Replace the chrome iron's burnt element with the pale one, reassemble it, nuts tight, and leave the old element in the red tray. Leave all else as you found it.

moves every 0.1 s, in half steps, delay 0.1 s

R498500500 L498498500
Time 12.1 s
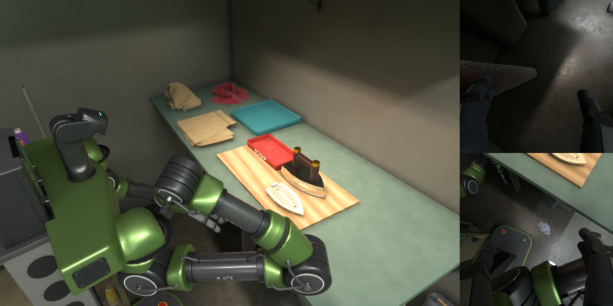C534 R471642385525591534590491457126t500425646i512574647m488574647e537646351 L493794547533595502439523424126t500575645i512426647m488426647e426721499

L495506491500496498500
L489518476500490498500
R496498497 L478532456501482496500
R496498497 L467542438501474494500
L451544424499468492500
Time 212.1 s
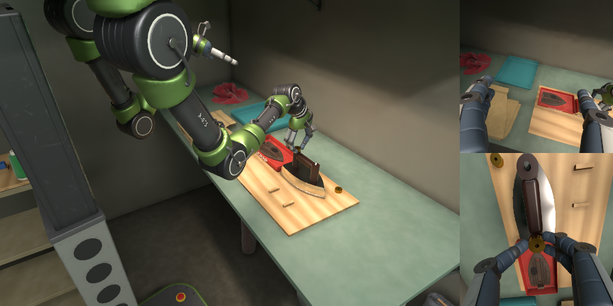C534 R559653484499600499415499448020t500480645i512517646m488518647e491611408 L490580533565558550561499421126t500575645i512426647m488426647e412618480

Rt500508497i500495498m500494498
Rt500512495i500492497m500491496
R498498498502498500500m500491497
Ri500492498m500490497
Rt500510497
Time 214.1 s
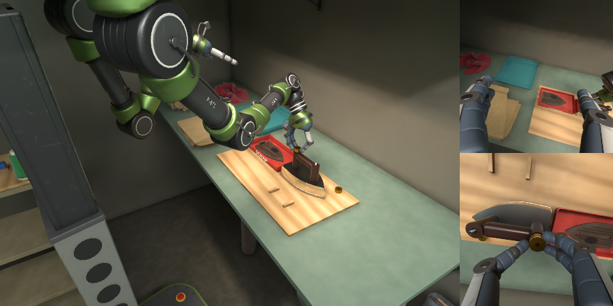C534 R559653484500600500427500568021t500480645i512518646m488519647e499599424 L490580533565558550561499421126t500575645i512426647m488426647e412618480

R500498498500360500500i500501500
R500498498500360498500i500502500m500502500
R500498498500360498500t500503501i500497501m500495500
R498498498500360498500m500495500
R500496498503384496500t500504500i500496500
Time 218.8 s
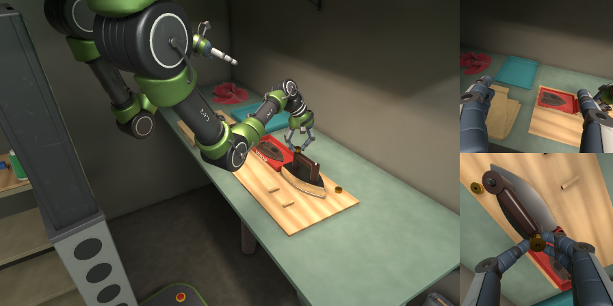C534 R559653484499600501401499512016t500483644i512516646m488517646e493607414 L490580533565558550561499421126t500575645i512426647m488426647e412618480

R499498494498634498500t500508497i500494498m500493497
R501498494498596500500t500503499i500498499m500498499
R501498494498544500500t500499500i500501500m500501500
R501498496500474500500t500497500i500502500m500502500
R500498498500414500500t500496500i500502500m500502500
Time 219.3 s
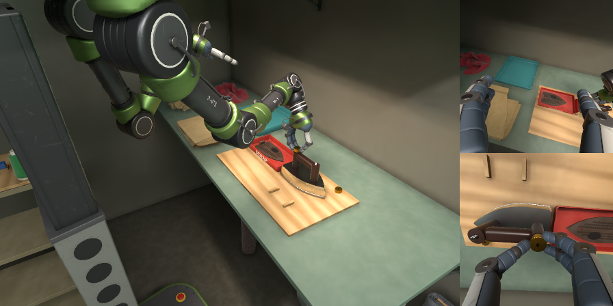C534 R559653483500600500441500581018t500483644i512518646m488518646e500598425 L490580533565558550561499421126t500575645i512426647m488426647e412619479

R500498498500378500500m500502500
R500498498500362498500t500499500
R500498498500360498500i500501500m500502500
R500498498500358498500t500502501i500496500m500496500
R500498500500360498500m500495500
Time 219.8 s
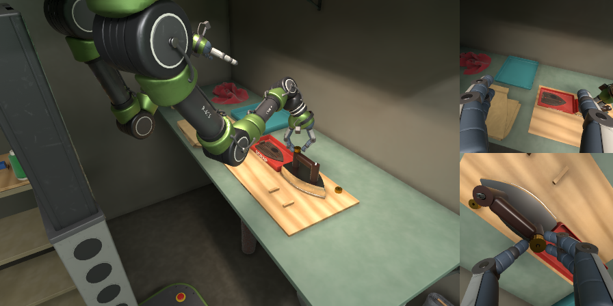C534 R559653483499600500401499514024t500479644i512520646m488521647e493607415 L490580533565558550561499421126t500575645i512426647m488426647e412619480

R500498500502366498500t500503501i500495500
R500496500503406496500t500501500i500499500m500499500
R500496498503458496500t500505498i500497499m500497499
R501498496502528498500t500509496i500493497m500493497
R501498496500584500500t500511495i500491496m500491496
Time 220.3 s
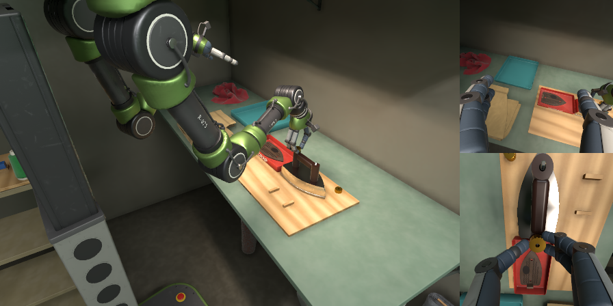C534 R559653484500600500421500439019t500481645i512517647m488518647e491611406 L490580533565558550561499421126t500575645i512426647m488426647e412618480

R501498496500620500500i500492497
R501496496500636500500t500509497i500494498m500491497
R501496496500640498500t500507498i500495499m500493498
R501496496500642498500
R501496496500642498500
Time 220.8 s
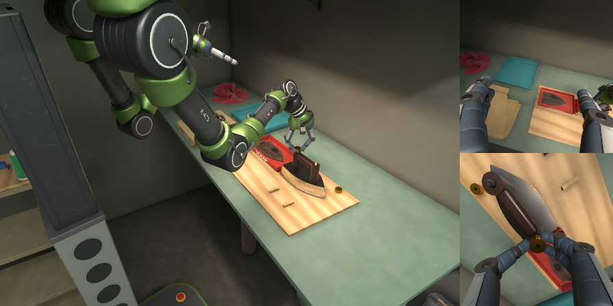C534 R559653483499600500401499512016t500483644i512515646m488517646e493607414 L490580533565558550561499421126t500575645i512426647m488426647e412618480

R501496496500634498500t500506498i500495498m500494498
R501496496498596498500t500502499i500498499m500498499
R501496496498544500500t500499500i500501500m500501500
R502496498500474500500t500498500i500502500m500502500
R502498498500416500500t500497500i500502500m500502500
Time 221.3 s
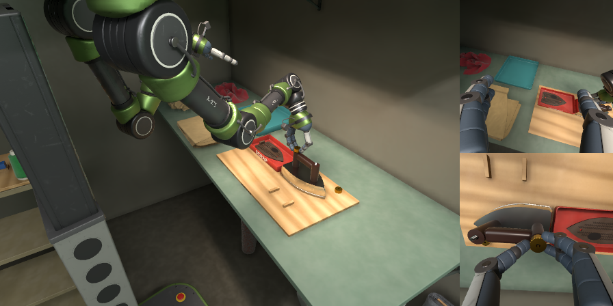C534 R559653483500600500441500580019t500482644i512517646m488519647e499598425 L490580533565558550561499421126t500575645i512426647m488426647e412618480

R500498498500378500500m500502500
R500498498500362500500
R500498498500358500500
R500498498500358498500t500502501i500496500m500496500
R500498500500360498500m500495500
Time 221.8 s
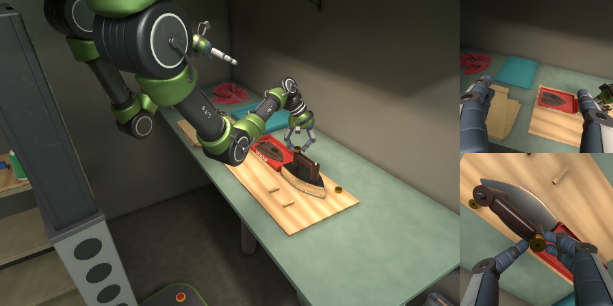C534 R559653483499600500401499514024t500479644i512519646m488521647e493607415 L490580533565558550561499421126t500575645i512426647m488426647e412618480

R500498500503368496500t500503501i500496500m500495500
R500498500503406496500t500501500i500499500m500499500
Rt500506497i500495498m500497498
R500498498502482498500t500510495i500491496m500493497
Rt500511495i500490496m500492497
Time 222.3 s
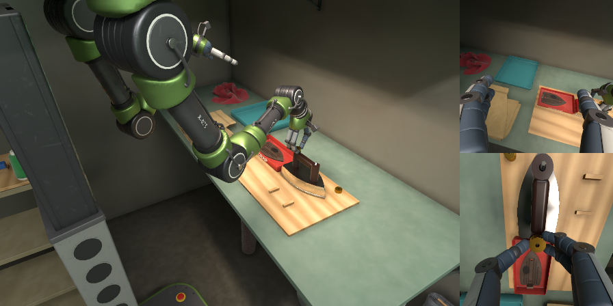C534 R559653484500600500421500438019t500481645i512517647m488517647e491611406 L490580533565558550561499421126t500575645i512426647m488426647e412618480

Ri500490496m500491497
R500496498500500500500t500510497
hold
R499496496500524500500i500490497
R499496496500568500500
